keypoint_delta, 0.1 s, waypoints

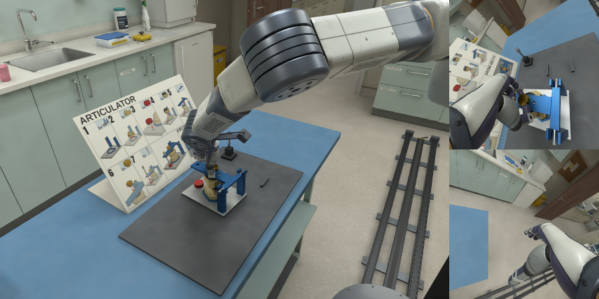R 386 93 1134, 0 100 0, -38 0 92, 96, tips 15 -12 123, 21 106 124, 4 106 125, -13 107 122, -28 104 102. L -38 530 710, 0 100 0, -4 0 -100, 11, tips 19 -29 106, 18 -64 108, 6 -45 63, -10 -42 56, -22 -42 50. Base. Camera 630, 0 54 84, 100 0 0

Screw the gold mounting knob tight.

R500500499 L502498499495500513504500489t501480490i504521488m500500500r501501501l501500500 B501500500
